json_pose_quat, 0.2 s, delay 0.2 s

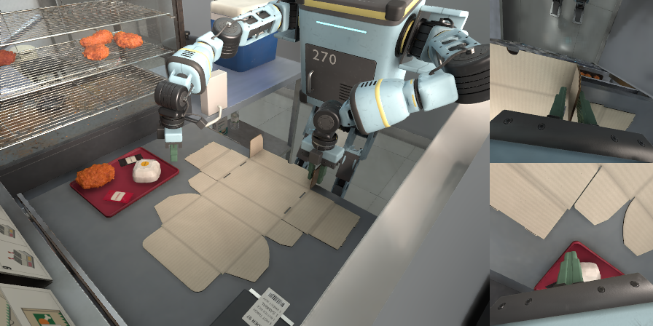R 669 -215 56, 6 -7 -100, 60 80 -2, 0. L 426 151 35, 0 0 -100, -3 100 0, 20. Base. Camera 1104 442 630, -60 -51 -61, -66 75 3
{"right": {"position": [0.669, -0.215, 0.056], "rotation": [0.039, 0.314, 0.949, -0.022], "gripper": 0.000}, "left": {"position": [0.426, 0.151, 0.035], "rotation": [0.002, -0.017, 1.000, -0.002], "gripper": 0.020}, "base": [0.000, 0.000, 0.000]}

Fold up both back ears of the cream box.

{"left": {"position": [0.490, 0.168, 0.042], "rotation": [0.004, -0.056, 0.998, 0.002]}}
